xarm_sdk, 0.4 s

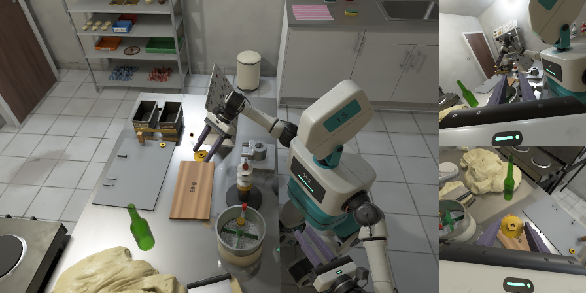R 487 -268 281, 69 14 -71, 21 -98 1, 65. L 361 229 328, -5 -100 -7, -98 7 -18, 32. Base. Camera 780 541 1210, -29 -63 -72, -89 45 -3
right.set_servo_cartesian([487.5, -267.7, 280.6, 179.3, -44.7, 12.3])
right.set_gripper_position(435)
left.set_servo_cartesian([360.9, 229.4, 327.9, -111.4, -79.1, -162.1])
left.set_gripper_position(211)
base.move(0.0, 0.0, 0.0)

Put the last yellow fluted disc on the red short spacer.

right.set_servo_cartesian([393.7, -227.9, 308.3, 179.9, -44.1, 26.5])
right.set_gripper_position(370)
left.set_servo_cartesian([360.8, 229.3, 328.0, -111.6, -79.1, -161.7])
